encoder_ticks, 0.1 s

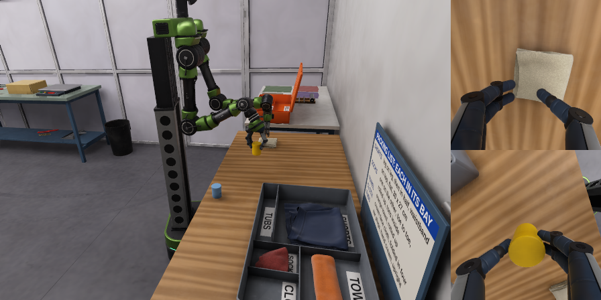R joints 15 -12 130 -14 -81 -161, 408 -338 193, 0 0 -100, -80 60 0, 39, tips 0 -29 145, 12 26 146, -12 29 146. L joints -23 13 88 -33 -104 -88, 517 79 97, -3 -13 -99, 24 96 -13, 34, tips 0 26 145, 12 -25 146, -12 -25 146. Torso joints 718. Base. Camera 280 -1772 849, -3 91 -42, 100 1 -5
2220,1917,3532,1886,1123,218,39,0,-29,145,12,26,146,-12,29,146,1786,2191,3049,1673,868,1046,34,0,26,145,12,-25,146,-12,-25,146,718,0,0,2048

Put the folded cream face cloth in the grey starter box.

2220,1917,3532,1886,1123,218,24,0,-9,140,12,13,142,-12,10,140,1850,2180,3050,1697,912,1003,34,0,27,145,12,-26,146,-12,-25,146,718,0,0,2048
